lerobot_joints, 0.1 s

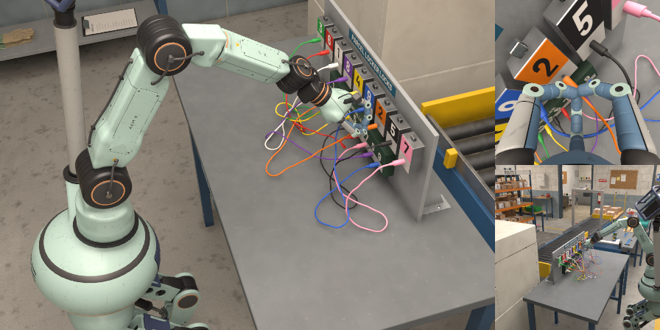R joints -5 17 99 -65 21 -128, 639 -25 1035, 69 -26 -68, -73 -24 -64, 1, tips 0 -7 131, 8 3 134, -9 3 134. Torso joints 218. Base. Camera 67 -1109 2088, 16 70 -70, 96 -28 -6
{"j1.pos": -4.9, "j2.pos": 16.7, "j3.pos": 99.4, "j4.pos": -65.1, "j5.pos": 21.2, "j6.pos": -128.0, "grip.pos": 0, "thumb_x.pos": 0.0, "thumb_y.pos": -6.8, "thumb_z.pos": 130.6, "index_x.pos": 8.2, "index_y.pos": 3.0, "index_z.pos": 134.0, "middle_x.pos": -8.8, "middle_y.pos": 3.3, "middle_z.pos": 133.8, "t1.pos": 217.7, "forward.pos": 0.0, "left.pos": 0.0, "turn_left.pos": 0.0}

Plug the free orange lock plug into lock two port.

{"j1.pos": -4.9, "j2.pos": 17.9, "j3.pos": 97.4, "j4.pos": -63.4, "j5.pos": 21.4, "j6.pos": -129.9, "grip.pos": 0, "thumb_x.pos": 0.0, "thumb_y.pos": -1.7, "thumb_z.pos": 127.0, "index_x.pos": -6.7, "index_y.pos": -3.9, "index_z.pos": 122.4, "middle_x.pos": 5.6, "middle_y.pos": -3.2, "middle_z.pos": 122.3, "t1.pos": 217.7, "forward.pos": 0.0, "left.pos": 0.1, "turn_left.pos": 0.0}
